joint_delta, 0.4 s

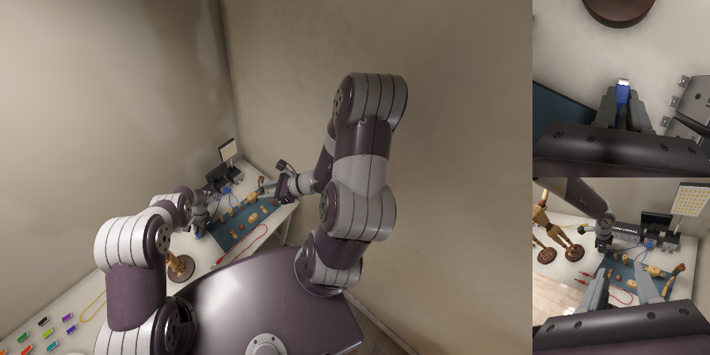R joints 26 14 26 138 97 51 2, 349 -141 317, 44 64 -63, 82 -57 0, 41. L joints -13 58 64 28 163 -48 157, 413 155 16, -23 27 -93, 76 65 0, 20. Torso joints 812. Base. Camera 10 -25 917, 54 -20 -82, -34 -94 0

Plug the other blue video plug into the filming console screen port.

R501499500501500500499500 L490404533549472492461480 B500500500
